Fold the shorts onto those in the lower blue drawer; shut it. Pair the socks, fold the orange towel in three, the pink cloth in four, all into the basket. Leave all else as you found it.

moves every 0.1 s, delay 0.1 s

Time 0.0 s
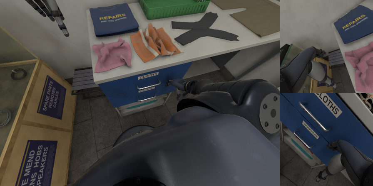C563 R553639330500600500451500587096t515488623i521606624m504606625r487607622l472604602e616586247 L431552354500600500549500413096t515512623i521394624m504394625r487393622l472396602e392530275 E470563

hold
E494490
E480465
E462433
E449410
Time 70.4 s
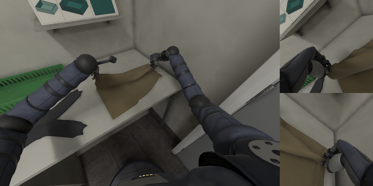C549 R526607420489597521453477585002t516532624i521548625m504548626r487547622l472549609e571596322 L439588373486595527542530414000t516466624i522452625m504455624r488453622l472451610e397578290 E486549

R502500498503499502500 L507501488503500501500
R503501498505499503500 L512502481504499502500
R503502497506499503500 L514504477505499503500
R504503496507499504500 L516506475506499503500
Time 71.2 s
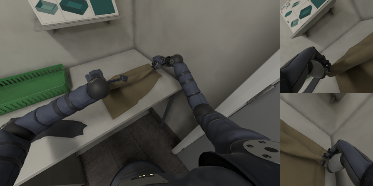C549 R529610418478590537453457577001t516532624i521549625m504548627r487547622l472549609e578605313 L451594354479588542541547422000t516465624i522451625m504455625r488453622l472451610e399585287 E486549

R506507495507499504500 L516516476506499503500
R508507495507499505500 L517518478506499504500
R507508495507498505500 L517521479505499504500
R502500501500500500500 L495493508498500499500
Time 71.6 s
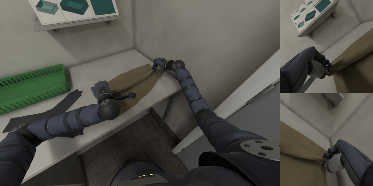C548 R530611417474587541454451574001t516532624i522549625m504548627r487547622l472549609e579607310 L458602345474583549539555426000t517465624i522451625m504455625r488453622l472451610e403592286 E486549

L489483518495501497500
hold
hold
hold
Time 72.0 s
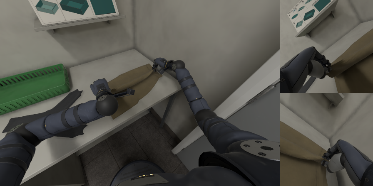C549 R530611417474587542454451574001t516532624i522549625m504548627r487547622l472549609e580607309 L455598349476586546540552424000t517465624i522451625m504455625r488453622l472451610e401590286 E486549

hold
hold
L501499500
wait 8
Re494503500
Re484508499
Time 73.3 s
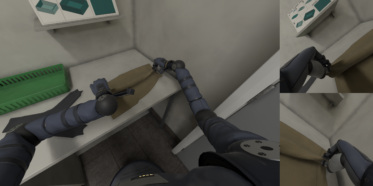C549 R530611417475587542454451574001t516532624i522549625m504548627r487547622l472549609e579608309 L455597349476586546540552424000t517465624i522451625m504455625r488453622l472451610e401590286 E486549

Re476511498
Re472510498 L499500500501500500500
R498499500e471508498 L498500499
Re477505499
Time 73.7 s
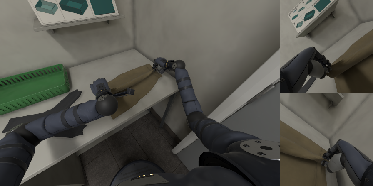C549 R530611417474587541454451574001t516532624i522549625m504548627r487547622l472549609e567612308 L454598349476585547540553425000t517465624i522451625m504455625r488453622l472451610e401590286 E486549

hold
hold
hold
R501499499 L501499500
hold
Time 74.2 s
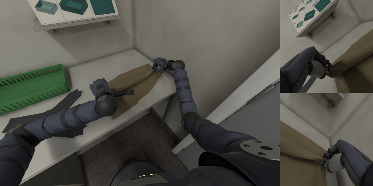C549 R530611417474587541454451574001t516532624i522549625m504548627r487547622l472549609e564613308 L454598349476585547540553425000t517465624i522451625m504455625r488453622l472451610e401590286 E486549

R500500500 L500500500
R500501500 Le499496500
Re498497497 Le499494499
Re498494496 L500500500e499493497
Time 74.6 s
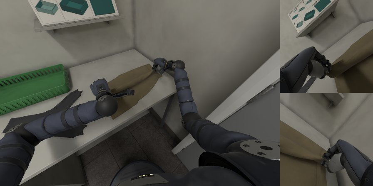C549 R530612417474587541454451574001t516532624i522549625m504548627r487547622l472549609e564613308 L454599349476585547540553425000t517465624i522451625m504455625r488453622l472451610e400590286 E486549

Re499491495 Le499492496
Re500488495 Le499491495
Re500486494 Le499490494
Re500485494 Le500489493
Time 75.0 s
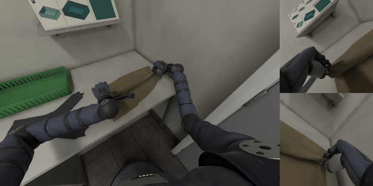C549 R530620417474587541454451574001t516532624i522549625m504548627r487547622l472549609e564616306 L454607349476585547540553425000t517465624i522451625m504455625r488453622l472451610e400593283 E486549

Re499485494 Le500488494
Re499485495 Le500488494
R500500500e499486496 Le500489495
Re499488497 Le500491496
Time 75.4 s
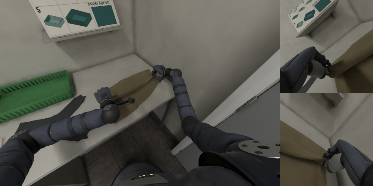C549 R530628417474587541454451574001t516532624i522549625m504548627r487547622l472549609e563617304 L454615349476585547540553425000t517465624i522451625m504455625r488453622l472451610e400596281 E486549

Re500491497 L500499499e500492497
R500499500 Le500494498
hold
hold
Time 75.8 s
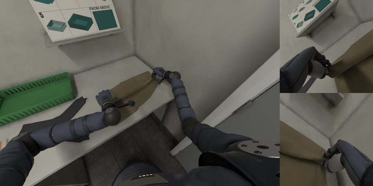C549 R530631417474587541454451574001t516532624i522549625m504548627r487547622l472549609e563617303 L454617349476585547540553425000t517465624i522451625m504455625r488453622l472451610e400597280 E486549

hold
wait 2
L500500499
R501501499501501501500 L502503497500501500500
R501502498502502501500 L504507495501502501500
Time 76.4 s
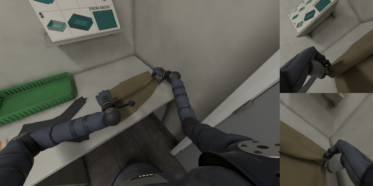C549 R530631416474587542455450574001t516532624i522549625m504548627r487547622l472549609e563617303 L455618348476585547539553425000t517465624i522451625m504455625r488453622l472451610e400597280 E486549

R501503497503503501500 L505511492502503501500
R502504497504503502500 L506514490503503501500
R503506496505503503500 L507517488504504502500
R504505496505504503500 L508519487504505502500
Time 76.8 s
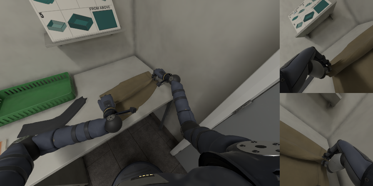C549 R531633416474584548459445573001t516532624i522549625m504549627r487547622l472549609e563620299 L458624344477582552534557425000t517465624i522451625m504455625r488453622l472451610e400600276 E486549

R503506496505504502500 L508519487504505502500e499506492
R503505497505504502500e503505489 L508518488503504501500e500505493
R503506497504504502500e507504490 L507517489503504501500e501506493
R503506497504504502500e507504491 L507516489503504502500e501507493
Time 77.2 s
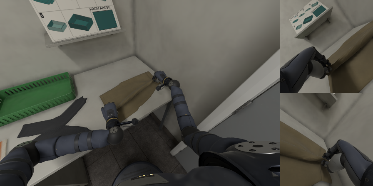C549 R532636414474579556466438571002t516532624i522549625m504549627r487547622l472549609e564623294 L461633338479578558527562426000t517465624i522450625m504455625r488453622l472451610e400603273 E486549

R502504497503503502500 L506513491503503501500e501506495
R502502498502502502500 L504509493502502500500
R501501499502501501500 L502504496
hold
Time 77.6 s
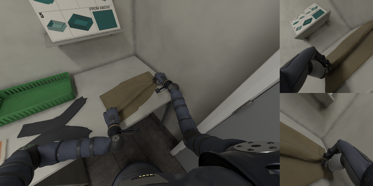C549 R533637414474576559469435570002t516533624i522549625m504549627r487547622l472549609e565624291 L463636336480577561525564427000t517464624i522450625m504455625r488453622l472451610e400605271 E486549

L500500500
hold
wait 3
L499499499
hold
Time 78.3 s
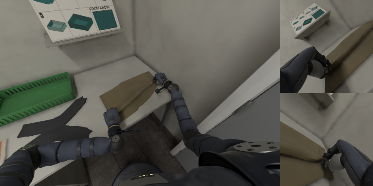C549 R533637413474576559469435570002t516533624i522549625m504549627r487547622l472549609e565624291 L463636336480577561525564427000t517464624i522450625m504455625r488453622l472451610e400605271 E486549

hold
L500500500
hold
Rt504533485i497481490m501490493r500502500l500502501 Lt503467484i497520490m501506495r500498500l500498500
Rt501518494i499496498m500503498r499510501l498508501 Lt500484493i499502498m500494499r499489501l499491501
Rt500498500i499514500m500514499r500516501l499519501 Lt499504499i499487500m499483500r499478502l499481500
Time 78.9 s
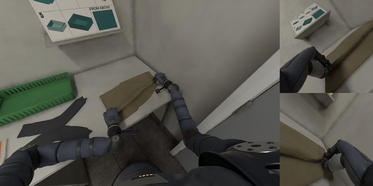C549 R533637413474576559469435570002t516534623i522551626m503551627r487551622l472552610e565624291 L463636336480577561525564427000t517463623i521449626m505452624r487449622l472448610e400605271 E486549

Rt499490501i499519500m501517499r500517500l500519500 Lt498514501i499482500m499479502r500485500l500479500
Rt499486501i499519499m501517498r501510499 L500500500500500501500t498518502i499483499m499481501r501492499l501487499
Rt500491501i500510499m500509499r500508499l501506499 Lt499511501i500490499m500491500r501495498l501494499
Rt500497500i500502500m500503500 Lt500503501i500497500
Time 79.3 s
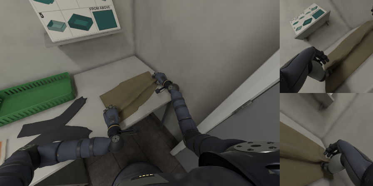C549 R533637414474576559469435570032t515523624i521571625m504571625r488567622l472571610e565624291 L462636336479577561525564427033t515477624i521429625m504429625r488433622l472428609e400605271 E486549

Rr500503500 Lt500499500i500501500
Rt500501500 Lm500501500
Rm500499500
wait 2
R501500497 L502499496
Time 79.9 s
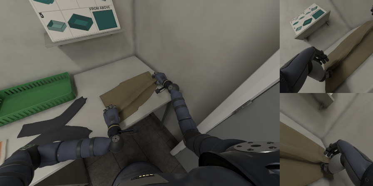C549 R533637414474576559469435570031t515524624i521570625m504570625r488570622l472572609e565624291 L462636336479577561525564427031t515476624i521430625m504430625r488430621l472427609e400605271 E486549

R503499494 L504499492500500499500
R505499490 L506499489
R506499488 L508499486
R507498486499500500500 L509498483
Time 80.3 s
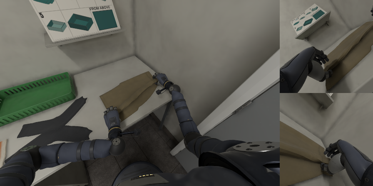C549 R534637410474576559469435570031t515524624i521570625m504570625r488570622l472572609e566626287 L465636332480577561525564427031t515476624i521430625m504430625r488430621l472427609e401607270 E486549

R507498485 L509498482
R506498485498502499500 L509498482e507513487
R505498485496503498500e497504488 L509498482e508517481
R503496486495504498500e498504490 L508497482e508516481
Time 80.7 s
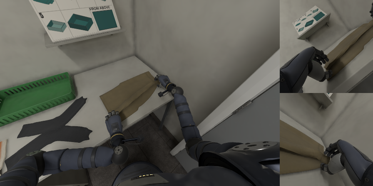C549 R538636402478579556471439574031t515524624i521570625m504570625r488570622l472572609e566628281 L469635322480577561525564427031t515476624i521430625m504430625r488430621l472427609e405613265 E486549

R502494487494505498500e497503493 L506496483e506514482
R497490491493506497500e492501499 L503491487498501499500e502510482
R493484495492506497500e491499506 L499485490496503499500e498506484
R492481496493505498500e495498510 L496482493496504499500e495504486
